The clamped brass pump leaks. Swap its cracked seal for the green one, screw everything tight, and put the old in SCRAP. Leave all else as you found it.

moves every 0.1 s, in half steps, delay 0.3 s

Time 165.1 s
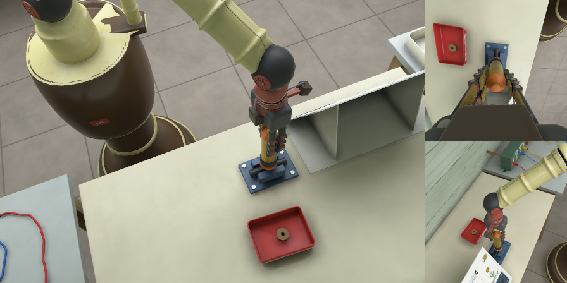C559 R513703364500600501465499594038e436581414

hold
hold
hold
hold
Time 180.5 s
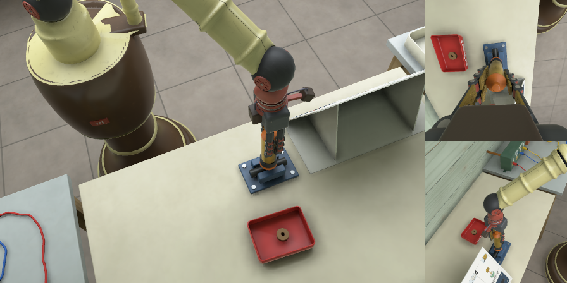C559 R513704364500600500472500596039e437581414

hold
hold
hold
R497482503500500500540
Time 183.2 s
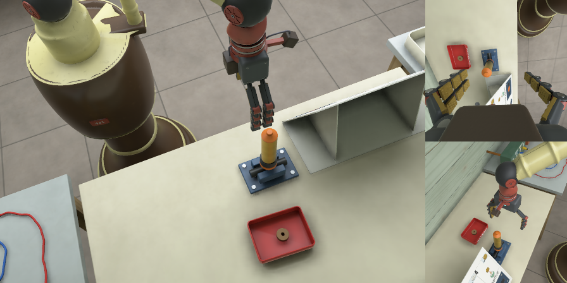C559 R502669371500600500473500596132e420562425

done
